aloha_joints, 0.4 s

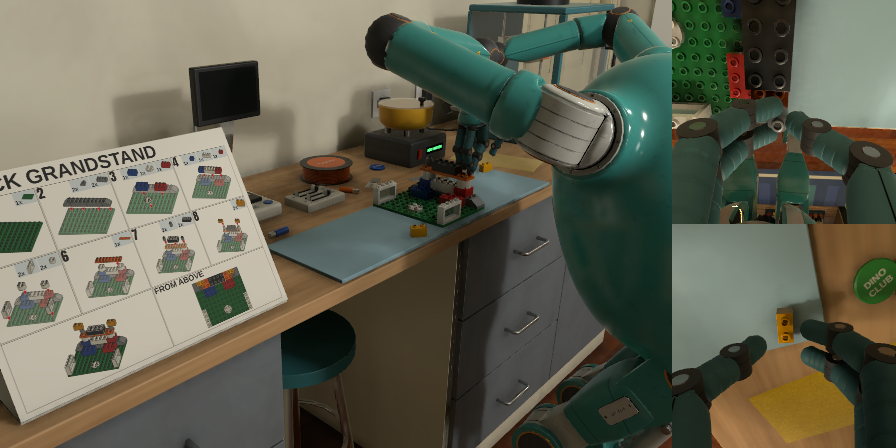R joints 128 82 -104 104 105 -75 57, 510 -292 72, -1 0 -100, 98 -22 -1, 25, tips 0 -22 145, 12 20 147, -12 20 147. L joints 133 39 -86 108 -74 79 5, 397 -39 105, 1 0 -100, 0 -100 0, 3, tips 0 10 144, 12 -9 145, -12 -12 146. Torso joints 377. Base. Camera -319 1129 494, 65 -67 -37, -72 -70 0
[2.320, 0.675, -1.503, 1.881, -1.291, 1.385, 0.094, 0.02, 0.000, 0.010, 0.144, 0.012, -0.009, 0.145, -0.012, -0.012, 0.146, 2.231, 1.436, -1.810, 1.817, 1.839, -1.312, 0.988, 0.20, 0.000, -0.022, 0.145, 0.012, 0.020, 0.147, -0.012, 0.020, 0.147, 0.377, 0.000, 0.000, 0.000]

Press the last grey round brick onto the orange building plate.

[2.318, 0.678, -1.504, 1.893, -1.295, 1.381, 0.102, 0.00, 0.000, -0.003, 0.139, 0.012, -0.002, 0.143, -0.012, 0.000, 0.141, 2.231, 1.436, -1.810, 1.817, 1.839, -1.312, 0.989, 0.20, 0.000, -0.022, 0.145, 0.012, 0.021, 0.147, -0.012, 0.021, 0.146, 0.377, 0.000, 0.000, 0.000]
